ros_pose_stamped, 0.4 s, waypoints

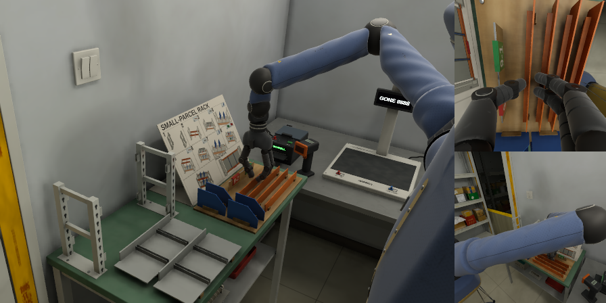R 677 -413 47, -6 0 -100, -100 0 6, 14, tips 0 -19 176, 15 18 178, -15 18 178. Base. Camera 150 787 769, 43 -79 -44, -86 -50 6
pose: {position: {x: 0.6767, y: -0.4130, z: 0.0474}, orientation: {x: 0.708, y: -0.705, z: -0.022, w: 0.023}}
gripper: {position: 0.0144}
thumb: {thumb_x: 0.0000, thumb_y: -0.0194, thumb_z: 0.1763}
index: {index_x: 0.0152, index_y: 0.0175, index_z: 0.1782}
middle: {middle_x: -0.0152, middle_y: 0.0175, middle_z: 0.1782}
base: {forward: 0.0000, left: 0.0000, turn_left: 0.000}

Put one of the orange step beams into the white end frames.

pose: {position: {x: 0.6757, y: -0.4116, z: 0.0366}, orientation: {x: 0.708, y: -0.705, z: -0.023, w: 0.023}}
gripper: {position: 0.0141}
thumb: {thumb_x: 0.0000, thumb_y: -0.0193, thumb_z: 0.1763}
index: {index_x: 0.0152, index_y: 0.0177, index_z: 0.1783}
middle: {middle_x: -0.0152, middle_y: 0.0177, middle_z: 0.1783}
